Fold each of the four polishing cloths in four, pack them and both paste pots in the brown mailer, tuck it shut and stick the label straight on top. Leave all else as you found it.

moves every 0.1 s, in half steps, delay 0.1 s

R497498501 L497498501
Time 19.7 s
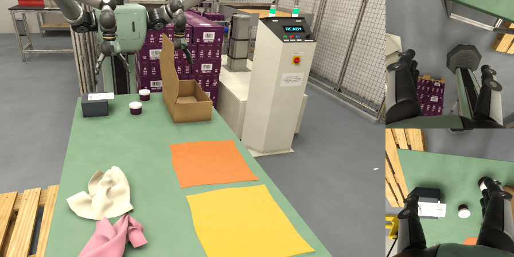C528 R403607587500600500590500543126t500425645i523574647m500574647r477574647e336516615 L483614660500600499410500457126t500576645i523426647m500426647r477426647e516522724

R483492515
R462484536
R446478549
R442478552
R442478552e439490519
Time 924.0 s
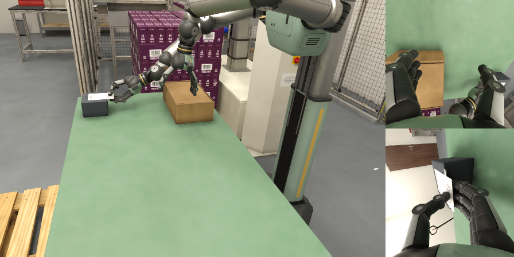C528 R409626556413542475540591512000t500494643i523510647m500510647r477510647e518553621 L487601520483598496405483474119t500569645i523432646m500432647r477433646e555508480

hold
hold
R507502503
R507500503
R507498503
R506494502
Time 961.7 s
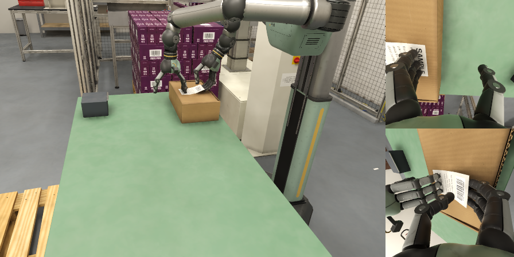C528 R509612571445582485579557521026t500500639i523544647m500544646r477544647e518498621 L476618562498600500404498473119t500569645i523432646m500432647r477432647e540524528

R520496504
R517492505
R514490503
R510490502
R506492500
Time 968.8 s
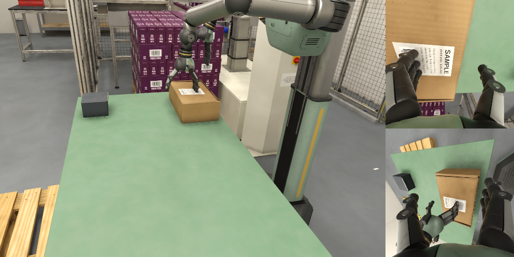C528 R505590608459591489587542524126t500425645i523574647m500574647r477574647e531490680 L491616565490599497404490473119t500569645i523432646m500432647r477432647e542517514

L529498507
L528502505
L521508502
L513510501
L504510500
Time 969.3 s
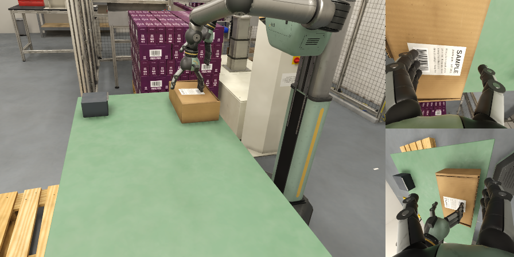C528 R505590608459591489587542524126t500425645i523574647m500574647r477574647e531490680 L496616567490599497404489473119t500569645i523432646m500432647r477432647e542517512

L503510499
hold
hold
hold
hold
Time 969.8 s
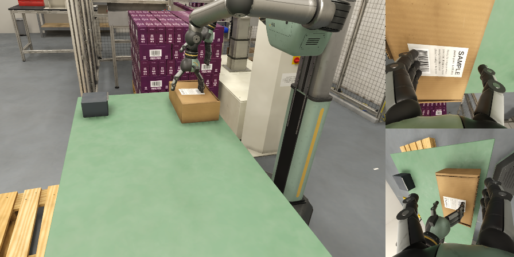C528 R505590608459591489587542524126t500425645i523574647m500574647r477574647e531490680 L497617567491600498404491473119t500569645i523432646m500432646r477432646e542518512

hold
R501496503 L505492498t500504499i500496500m500496500r500497500
R500494506 L505476498t500506500i500492500m500493500r500496501
R498490510501500498500 L502450494i500494500r500494500e506462496
R499488513 L504434489i500498500m500498500r500497500e510440496
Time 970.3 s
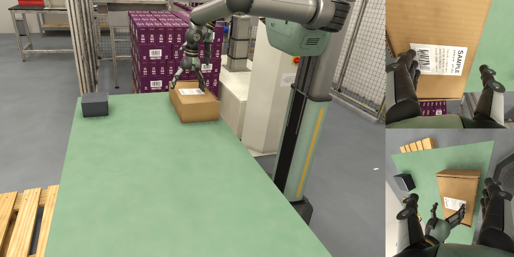C528 R505589609460591489588541525126t500425645i523574647m500574647r477574647e532490682 L497612567490600497404490473126t500575645i523425646m500426646r477427647e543514511

R499486513501502498500 L510432480499500504500t500501500e515440484
R499488514 L516434472498500506500
R495488513501500498500 L517438462e521452463
R495488513501500496500 L520444456499500504500e527442465
R497488514 L523452453499500504500e529450460
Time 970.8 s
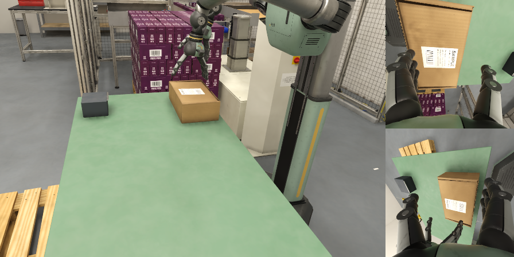C528 R503586613462592489589540524126t500424645i523574647m500574647r477574647e535491686 L500597560487599496405486473126t500576645i523426646m500426646r477426647e547501505

R498488516501500498500 L527456448499500504500e530464452
R499488514501500498500 L529462445e530474445
R497488514501500498500 L530466441499500502500
R497488514501500498500 L529472438499500502500
R497488514501500498500 L529476438499500504500
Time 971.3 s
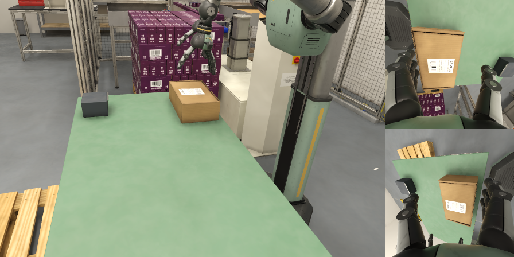C528 R502583618464593490590537525126t500424645i523574647m500574647r477574647e539492692 L507585543483598495405483474126t500576645i523426646m500426646r477426647e558490488

R497488514501500496500 L531480439
R497488514 L533482440499500502500
R496488516503500499500 L532486435499500502500
R497488514503500499500 L532490435499500502500e544496449
R498490510501500498500 L527492448e537496461
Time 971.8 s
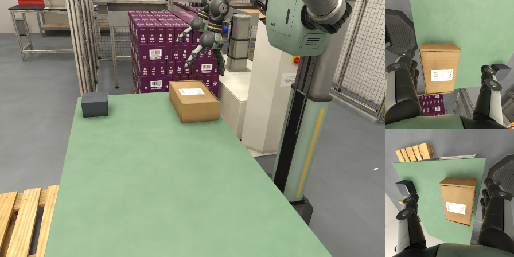C528 R500581621466594491590535525126t500424645i523574647m500574647r477574647e541492695 L514582528481598495406480474126t500576645i523426646m500426646r477426647e567488476

R499494508 L520496465499500502500
L511498483
R501498503 L504498495
hold
hold
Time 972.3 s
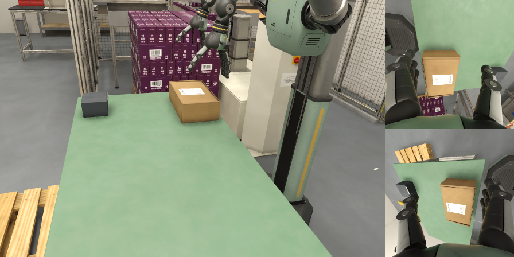C528 R500580623467594491591534525126t500424645i523574647m500574647r477574647e543493697 L517581522480598494406479474126t500576645i523426646m500426646r477426647e573488469

hold
hold
hold
L500500500
hold
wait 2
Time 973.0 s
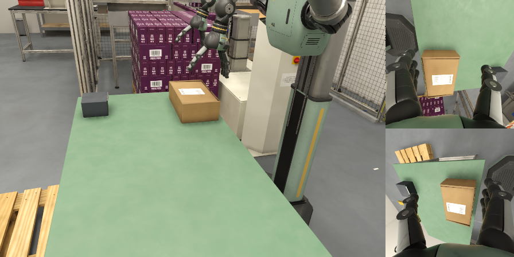C528 R500580623467594491591534525126t500424645i523574647m500574647r477574647e543493697 L517581522480598494406479474126t500576645i523426646m500426646r477426647e573488469

hold
hold
hold
hold
hold
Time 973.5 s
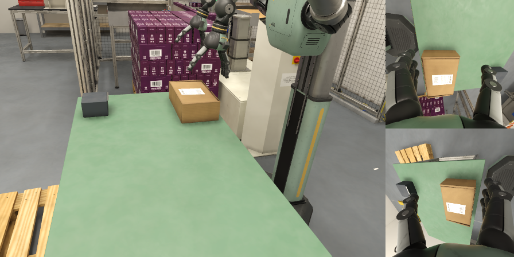C528 R500580623467594491591534525126t500424645i523574647m500574647r477574647e543493697 L517581522480598494406479474126t500576645i523426646m500426646r477426647e573488469

hold
hold
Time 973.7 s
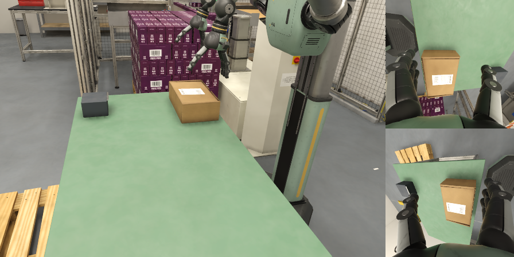C528 R500580623467594491591534525126t500424645i523574647m500574647r477574647e543493697 L517581522480598494406479474126t500576645i523426646m500426646r477426647e573488469

hold
hold
hold
hold
hold
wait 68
done
